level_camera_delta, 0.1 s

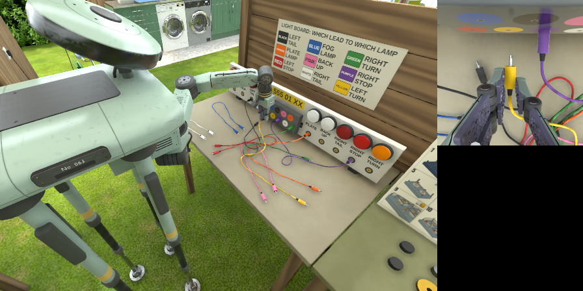R 240 655 929, 14 98 10, 59 0 -81, 13. Base. Camera 1559, -1 68 73, 100 1 0

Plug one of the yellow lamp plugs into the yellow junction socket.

R510507510501500500487 B500500500
